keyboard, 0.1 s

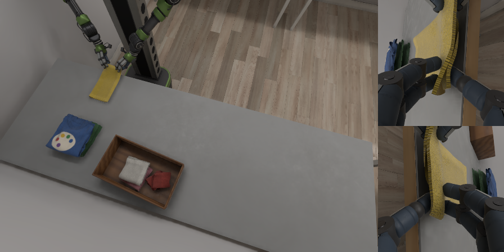R -570 1014 810, 29 37 -88, -12 -90 -41, 5, tips 0 -14 146, 12 10 146, -12 6 147. L -478 1015 781, -72 37 -59, 12 90 41, 3, tips 0 13 146, 12 -7 148, -12 -7 147. Base. Camera 1835, 1 94 34, 100 -1 0

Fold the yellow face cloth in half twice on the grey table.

R> a1 r4 s2 i2 x5 L> a1 r4 s3 i2 x3
